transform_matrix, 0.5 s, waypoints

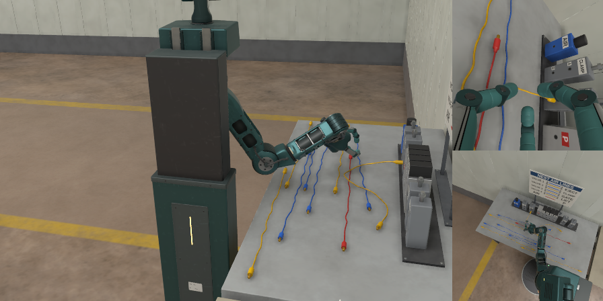R 393 -443 108, 69 -49 -52, -29 -86 43, 31, tips 0 -24 153, 20 12 152, -21 12 153. Base. Camera -1390 -496 874, 87 27 -40, 28 -96 -4
matrix: 0.659 -0.290 0.694 0.393 0.144 -0.857 -0.495 -0.443 0.738 0.426 -0.523 0.108; gripper: 0.031; thumb: 0.000 -0.024 0.153; index: 0.020 0.012 0.152; middle: -0.021 0.012 0.153
base: 0.000 0.000 0.000

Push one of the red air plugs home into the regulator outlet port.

matrix: 0.618 -0.014 0.786 0.473 0.318 -0.910 -0.266 -0.410 0.719 0.415 -0.558 0.059; gripper: 0.030; index: 0.020 0.011 0.152; middle: -0.021 0.013 0.153
